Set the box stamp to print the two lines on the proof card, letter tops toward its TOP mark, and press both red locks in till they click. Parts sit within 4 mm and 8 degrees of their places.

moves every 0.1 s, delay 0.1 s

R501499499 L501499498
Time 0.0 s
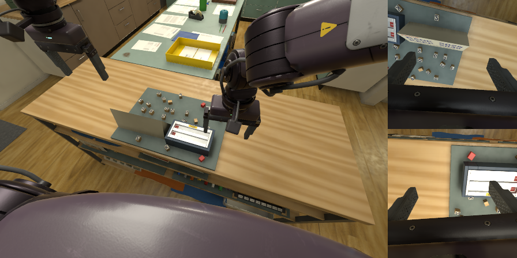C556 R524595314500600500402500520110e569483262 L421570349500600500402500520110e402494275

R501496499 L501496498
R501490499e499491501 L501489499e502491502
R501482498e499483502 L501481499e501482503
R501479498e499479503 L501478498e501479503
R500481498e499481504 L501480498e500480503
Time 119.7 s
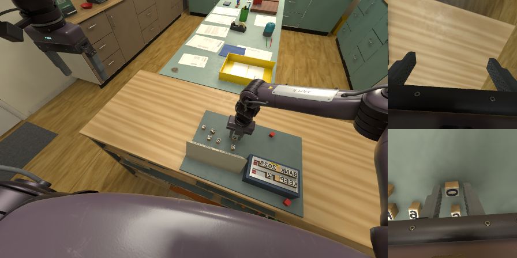C556 R551659347500600500594500467033e591552296 L420570349500600500402500519110e401494275

hold
hold
hold
hold
R501498498
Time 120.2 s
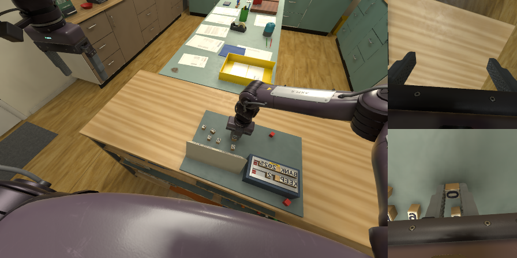C556 R551659347500600500594500467021e591552296 L420570349500600500402500519110e401494275

R502491495500497500500
R504482490500492500500
R509474477501480500500e519477488
R514469462500467501500e527467480
R518467452499459501500e531467473
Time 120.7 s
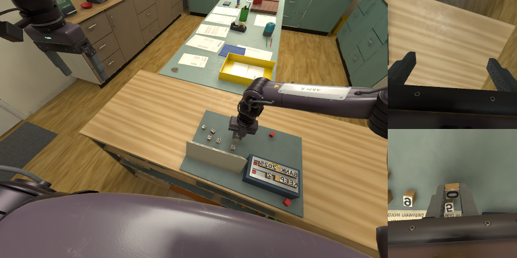C556 R554650339501600501599500489021e600542290 L420570349500600500402500519110e402494274

R520468448499455500500
R520473447499452500500
R520479446499451500500e531488461
R520492446499451500500e530502461
R519505449499454500500e529515462
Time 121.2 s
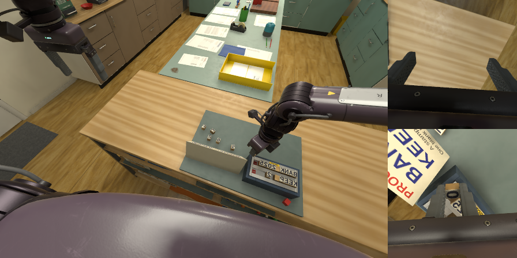C556 R564636312500600501571500570021e618533269 L420570349500600500402500519110e401494275

R513512464500468500500e519518474
R507514481500484500500e508516489
R503509492499494500500e502510498
R500503498
hold
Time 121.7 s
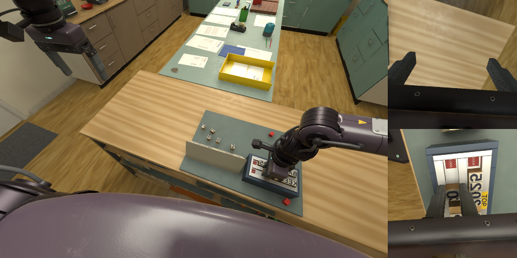C556 R569642299500600499537501593021e623540261 L420570349500600500402500519110e401494276

R500499499
hold
R500502499501499499500
R498504500
R498505500
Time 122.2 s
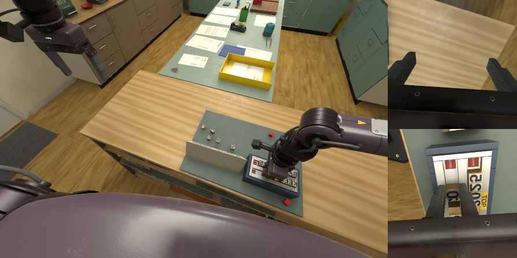C556 R568642299501600500536500593021e622540263 L420570349500600500402500519110e401494276

R499505500
R500505498
R501505498e502508499
R503505498e503510497
R505502498e503507495
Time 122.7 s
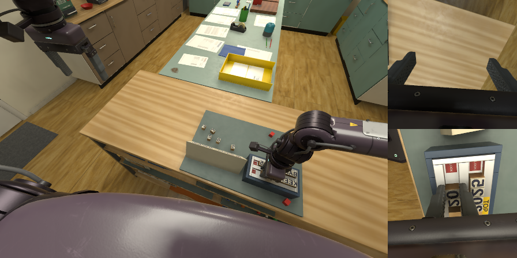C556 R568645299501600500536500593021e623543262 L420570349500600500402500519110e401494275

R506501497
R505501497
R505501497
R505501497
R505500497
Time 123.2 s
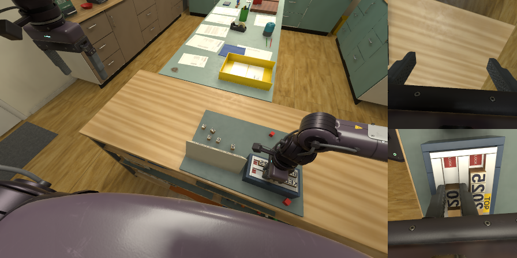C556 R571646298501600500536499593021e625544259 L420569349500600500402500519110e402494275

R505500497500500500510
R502500498500500500506
hold
R500500499
hold
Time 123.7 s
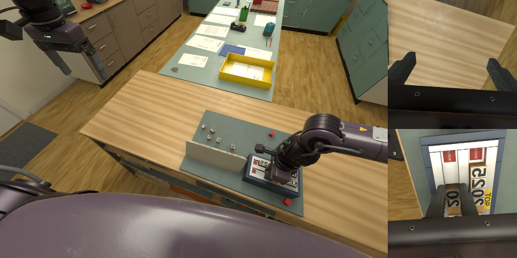C556 R572646297501600500536500593021e625544258 L420569349500600500402500519110e401494275

hold
hold
hold
R500492499
R498483501500502500500
R493473508500509500500
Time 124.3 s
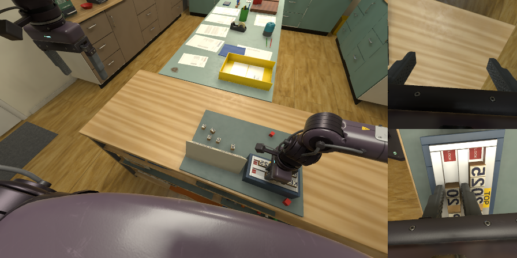C556 R572642298500600500538500593027e625543257 L420569349500600500402500519110e401494275

R486467517500518500506
R477470528500528500500e483483531
R470478536500536500500e473478542
R468491540500540500500e467484545
R468504541500541500500
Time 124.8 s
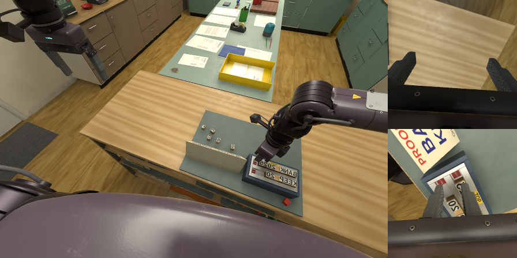C556 R559630314501600500581500558027e615534274 L420570349500600500402500519110e401494275

R468513540501541500500
R468517539501541500500
R469518539501541500500
R469519539501541500500
R469519539502541500500
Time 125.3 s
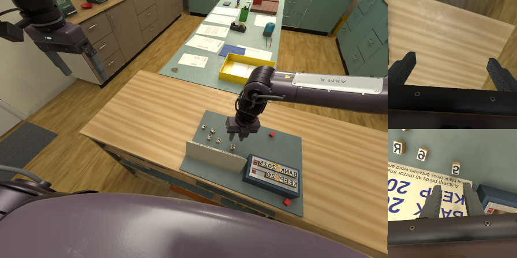C556 R542639337501600499599499484033e594543294 L420570349500600500402500519110e401494275

R469519539502541500500e455516524
R472518537501538500500e452512521
R475517534501534500500e452517515
R483515523501524500500e465519509
R492511512501513500500e479512504 Le503498504
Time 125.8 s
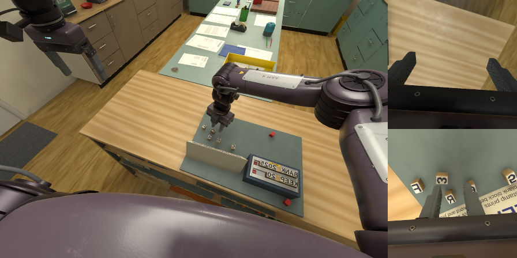C556 R527648355501600499570499429033e574550303 L421569349500600500402500519110e402494274

R499506504501506500500
R501501500
hold
hold
hold
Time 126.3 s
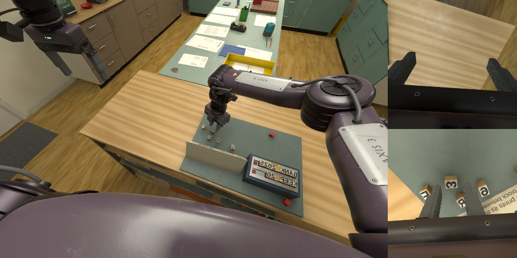C556 R526651357501600500564499423033e569554304 L421570349500600500402500519110e402494275

hold
R502499498
hold
R502499498
hold
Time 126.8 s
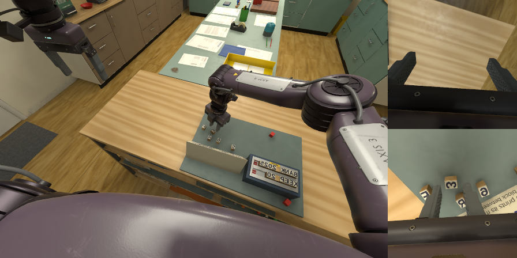C556 R526651357501600500564499423033e569554304 L421570349500600500402500519110e402494275

hold
hold
R500506499500500501500
R499513500
R500515500
R500513499
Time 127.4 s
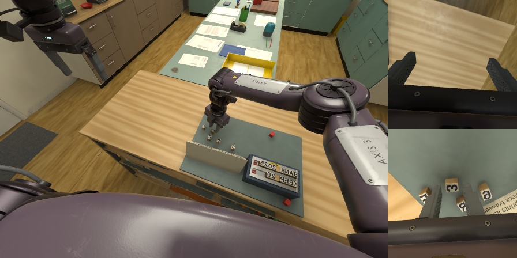C556 R526656358500600500564500423033e568556304 L421570349500600500402500519110e402494275

R500510498
R501507498501499500479
hold
hold
R501499499
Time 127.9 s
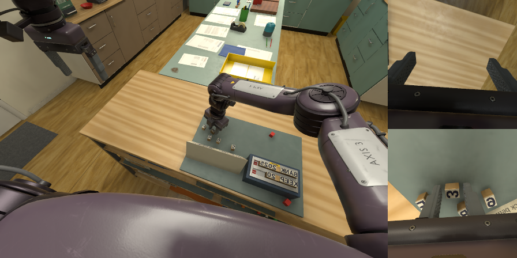C556 R526659358500600500565500424033e567558304 L421570349500600500402500519110e402494274

hold
hold
R501498498
R503492496500498501500
R506485492500494501500
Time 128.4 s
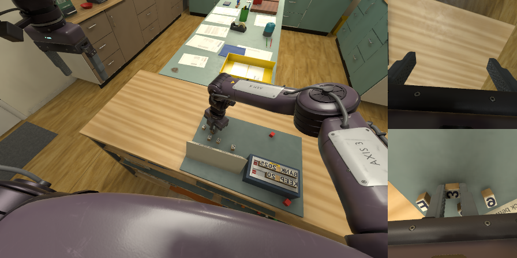C556 R526659357500600500565500424021e567558303 L421570349500600500402500519110e402494274

R513477482500483500500
R521472470500472500500
R528471462500465500500
R531473458499461500500e541470482
R531473458499458500500e536468479
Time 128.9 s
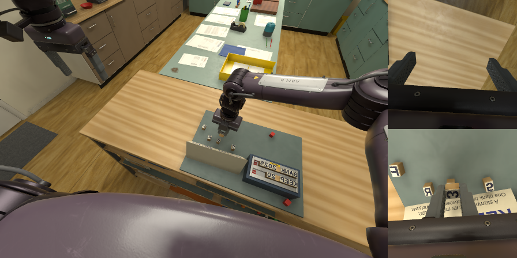C556 R537644342499600501595501469021e589544297 L421570349500600500402500519110e401494275

R530474458499458500500
R530474457499458499500
R531474457500459499500
R531475458500460500500
R529479460499461500500
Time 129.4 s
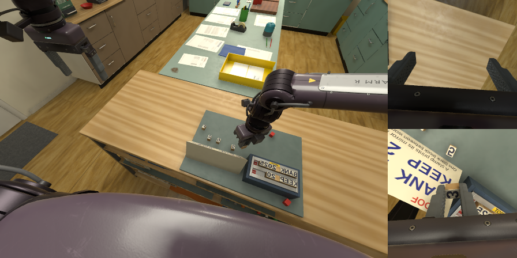C556 R554630319500600501589500546021e609530279 L420570349500600500402500519110e402494275

R527494463499463500500
R525512466499466500500e519501474
R523525468499468500500e520514477
R521530472500472499500e521530479
R514526480500481499500e516530485
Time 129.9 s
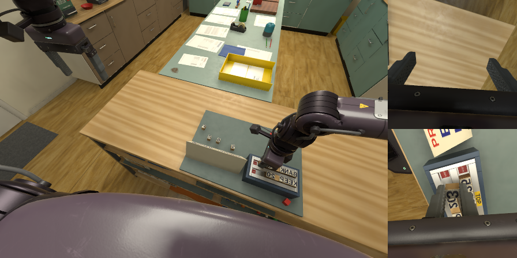C556 R567637301499600500544500590021e622536263 L420570349500600500402500519110e401494275

R507518490500491500500e505517495
R503509496500497500500
R500502499
hold
hold
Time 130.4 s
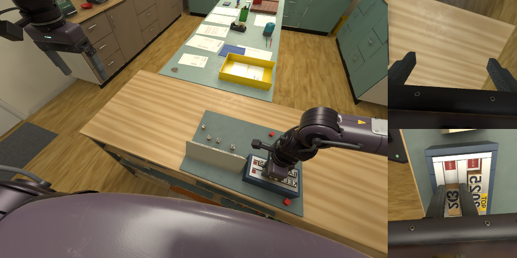C556 R568642299500600500537500593021e623540262 L420569349500600500402500519110e402494275

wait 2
R500500499
R499502498
R498504498
R499505499
R500505499
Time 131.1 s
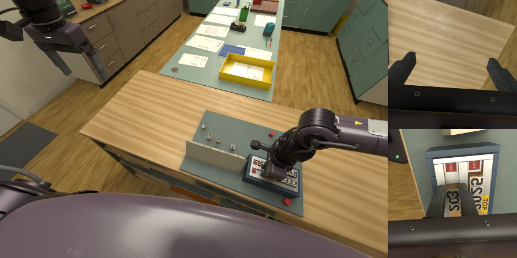C556 R568643299500600500537500593021e623540263 L420569349500600500402500519110e402494275

R501505499
R502505498
R502504498e501505500
R502502498e502507498
R502501498500500500510e502507498
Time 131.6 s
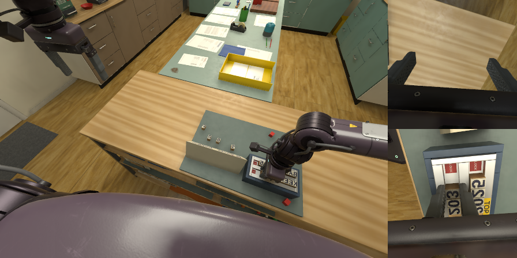C556 R568646299500600500537500593021e623543262 L420570349500600500402500519110e401494275

R502500499500500500506e501505498
hold
hold
hold
hold
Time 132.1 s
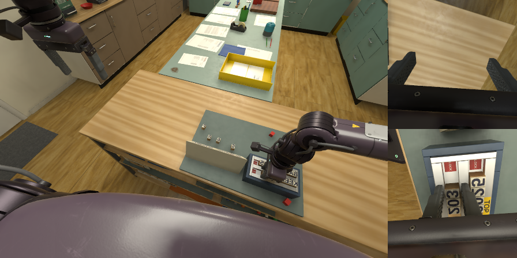C556 R569646299500600500537500593027e624543261 L420569349500600500402500519110e402494275

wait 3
R499500499
hold
R499499499
hold
hold
R500491499
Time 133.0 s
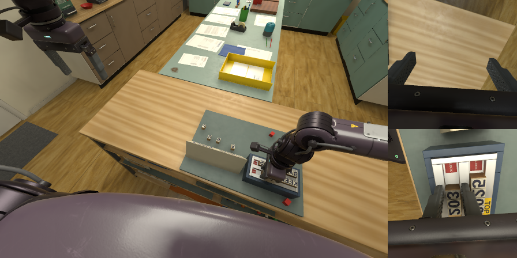C556 R568646299500600500537500593027e623543262 L420569349500600500402500519110e402494275

R498482502501500500503
R493472512500498500500
R486465522500497499500
R480470532500496499500
R476482539500495500500
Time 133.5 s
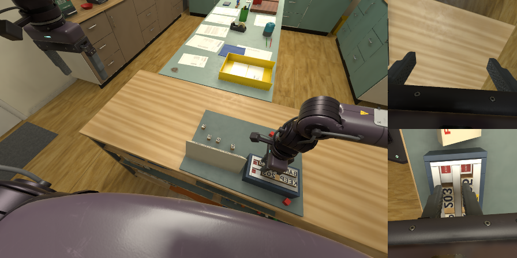C556 R565634304500600501535500594030e621538265 L420569349500600500402500519110e401494275

R475500540500495500500
R476516538500495500500
R477525538500495500500e467509537
R479527536501495500500e466510533
R485523525501496500500
